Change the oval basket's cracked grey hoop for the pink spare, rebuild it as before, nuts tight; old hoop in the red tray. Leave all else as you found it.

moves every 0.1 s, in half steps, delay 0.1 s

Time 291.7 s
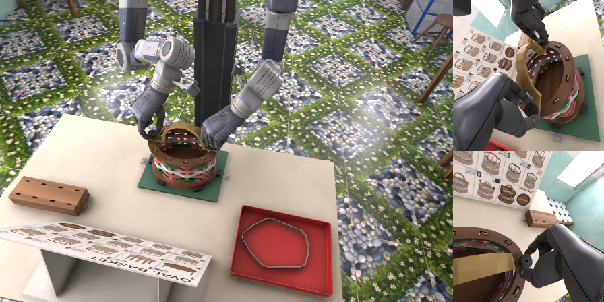C551 R456666398500600500425500434010t515530624i516564625m506545562r490543556l478542551e432652469 L501666390500600500593500537009t515469624i515435625m507455562r490457556l478459551e545654459

hold
hold
R500500502500484500500t501510497i501490497 L498502502500484500500t499491498i502509498
R500502502500464500500t500503499i500496499 L498502502500464500500t500497499i501503499
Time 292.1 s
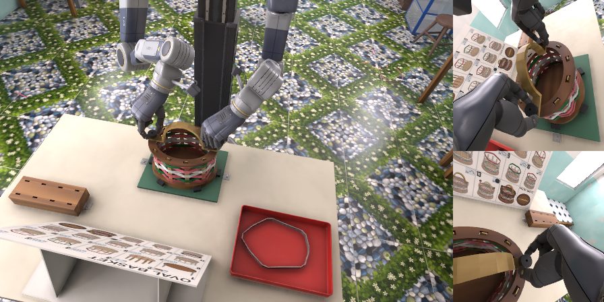C551 R456666398500600500428500430010t515530624i516564625m506545562r490543556l478542551e432653471 L501666390500600500591500541009t515470624i515436625m507455562r490457556l478459551e545654460

R500502504500436500500t500499500i500501500 L498502502500438500500t500501500i500499500
R500502504500412500500t499498500i500502500 L500502502500414500500t501502500i499497500
R500500502500404500500t499496500i501503500 L500500502500402500500t501502500i499496500
R500498502498402500500i501502500 L500498502500402500500
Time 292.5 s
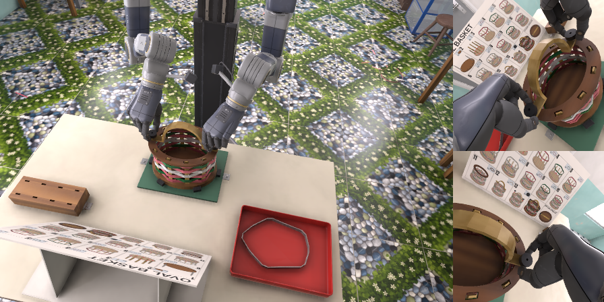C551 R455667398500600501478501402014t516528624i515568625m506545562r490543556l478542551e436654487 L501667390500600501554499584014t514473624i515432625m507455562r490457556l478459551e545654470

R502498500498400500500t500499500i501499500 L500498502500402500500t501499500i500501500
R500498500498398500500t500501500 L500498502500398500500t501500500i500502500m500501504r500502504l500501502
R498498500498402500500t500504500i499496500m500498512r500497511l501497509 L500498500498400498500t500497500i500503501m500502512r500503510l501502508
R500500502500412498500i499496500e452496452 L500498500498412498500t500498500i501500500
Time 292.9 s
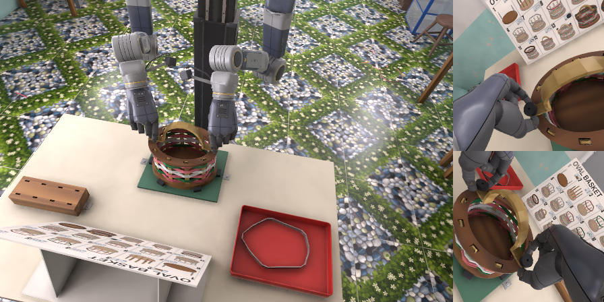C551 R455667398499600500550500413014t515527624i516567625m506545565r490542557l478541553e436654485 L501667390500600501483499599013t515472624i515432625m507456567r490459560l478460554e545654464

R500498504500446498500t500501500i500499500 L500498500500446500500t500494499i501504499m500500506r500501505l501501505
R500498504500504500500t500506498i501494498m500500501r500500501l500500501 L500498502500502500500t501489497i501509497m500499498r500499498l500499499
R504500504500554500500t501511497i502489497m500500497r500500497l500500497 L502498504500554500500i501509498m500500497r500500497l501500497
R504498504500586500500t501512496i502487496l501500497 L504498504500588500500t501490497m500500497r500500497
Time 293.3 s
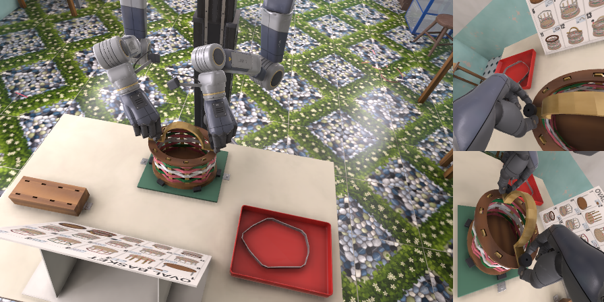C551 R455667398500600500554500416010t515530624i516566625m507543573r490540565l479539559e434654484 L501667390500600501478499598009t515470624i515434625m507456571r490459563l479460557e544654463

R502498504500600500500t502513496i501487496m500500497r500500497 L504498502500600502500t501489497i502511497m500500497r500500497l501500498
R502498502500602502500m500500497r500500497l501501497 L502498500500600502500t500488497i502512497m500500497l500500498
R502498500500600502500t502512497m500500497 L500498500498600502500i502513497m500500497r500500497l500500498
R500498500498600500500m500500497r500500497 L500498500498600502500m500500497r500499497l500500498
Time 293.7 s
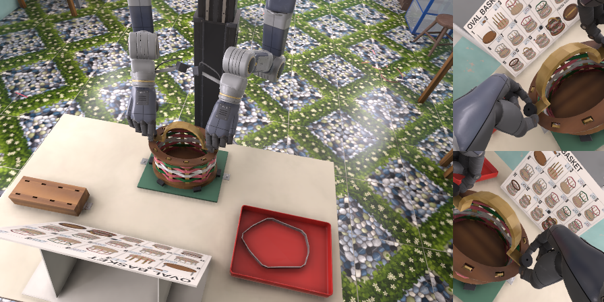C551 R456667398500600501483501402009t515530624i515565625m507543569r490540561l479540555e437654487 L501667390500600501550499587009t516469624i516434625m507457568r490460560l479460554e545654470

R500498500498596500500m500500497r500500497l500500498 L500498500498596502500i501512497m500500497l500499498
R500498498498584502500 L500498500498582502500
R500496498500562502500t502510498i501491498m500500498 L500498500498560500500t500490497i501508497r500500499
R500496500500512500500t501503499i501497499m500500501r500500501l500500501 L500498502500512500500t500497499i501503499m500500501
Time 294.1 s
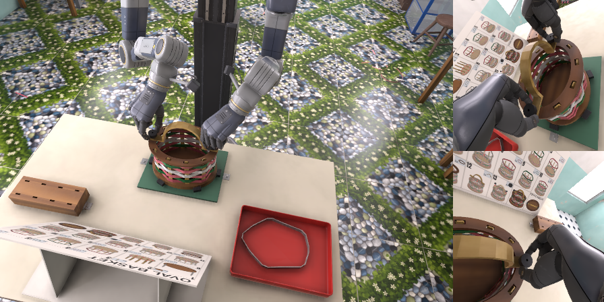C551 R456667398500600500430500429010t514530624i515565625m507543566r490540558l479540553e432653472 L501667390500600500590500543009t516470624i516435625m507457565r490459558l479459552e544654461

R500498502500464500500t500499500i500501500 L500498502500462500500t500501500i501499500r500500501l500501501
R500498504500428500500t500498500i500502500 L498500504500428500500t500502500i500498500
R498498504500410500500i500503500 L500500504500410500500t500502500i500497500
R498498502498404500500 L500498504500404500500
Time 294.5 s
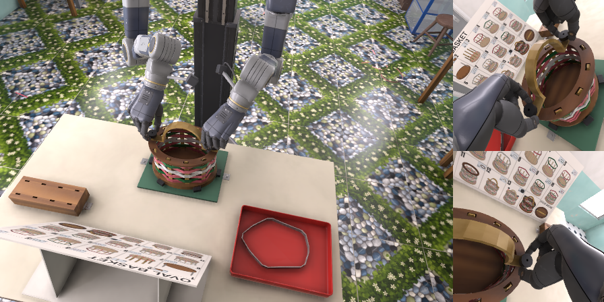C551 R455667398500600501468501405013t514528624i515568625m507543567r491540560l479540554e435654485 L501667390500600501562499578012t515472624i516433625m507456566r490459559l478460553e545655469

R500500500498402500500t501498500i500501500m500500503r500500502l501500502 L500498500500402500500t500502500i499498500m500500503r500501502l500500502
R500500500498400500500i500499501m500500506r500500504l500499503 L500500498500400500500t500498500i499500500m499500508r500501507l500500506
R500500500498396500500t501500501i500501501m499500507r499500506l500499505 L500500498500396498500t501493499i500506499m499500506r500500505l501500505
R500498502498406500500t500504500i500496500e456498456 L500498500500404498500t501488497i501510498m500499500r499499500l501499500
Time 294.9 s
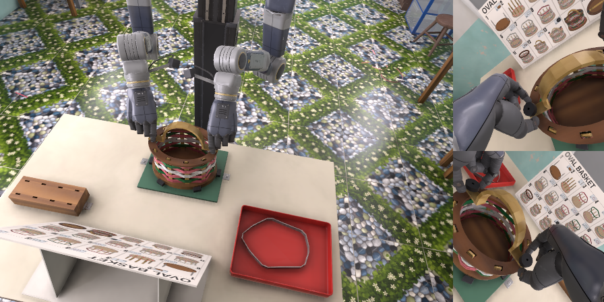C551 R455667398500600500532500405015t515526624i515569625m507543571r491540562l479539556e438654488 L501667390499600501502499600013t515472624i515431625m506457571r491460563l478461557e546654469

R500498502500424500500t500501500i500498500 L500498502498422500500t501488497i501512498m500500497r500500497
R500500504500466500500t500505499i500493499m500501500r500501500 L502498502500466500500t501488497m500500497r500500497
R502498504500518500500t500509497i501489497m500500497r500500497l501501498 L502498502500520500500t502488496i501511497m500500497r500500497l500500498
R504498506500562500500 L504498504500562500500t502487497i501512497m500500497l500500498
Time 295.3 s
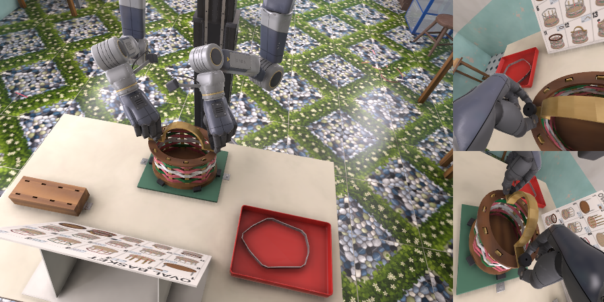C551 R455667398500600500563500422010t515530624i515566625m506544573r490540565l479539559e432654482 L500667389500600500468500595009t515469624i515434625m506456568r490459561l479460555e543654461

R504498504500590500500t501507498i501492498m500500497r500500497l501501497 L504498504500590500500t502486496m500500497r500500497l500500498
R504498502500602500500t503509498i501492498m500500497r500500497l501500498 L502498502500602500500t500487497m500500497r500499497l500499498
R502498502500602500500t503510498i501491498m500500497l500500498 L500498502500602502500
R502498500498600500500t504513497i502489497m500500497r500500497l500500498 L500498500500598502500i502513496m500499498l500499498
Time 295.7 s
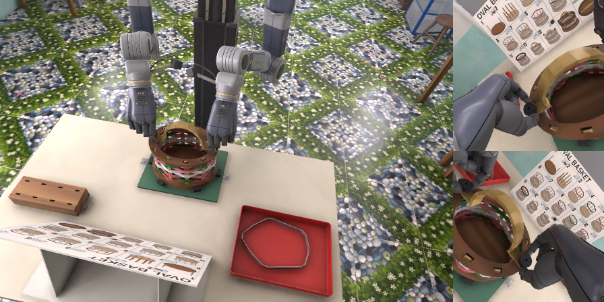C551 R455667398500600501497501400009t513529624i515564625m506543569r490540561l479540556e438655489 L501667390500600501537499593008t516468624i515433625m506456564r490459557l478459553e546655470

R502498500498598502500m500500497l500500498 L500500500498598500500
R502498498500594502500m500500497r500501497l500501498 L498500502498594500500m500499499r499499499
R502498498500580500500i501489497m500500497r500501497l500501498 L498498502500580502500
R502496498498554500500t503509498i501493498m500500499r500500499l500500499 L498498502500552502500t500491497i502508498
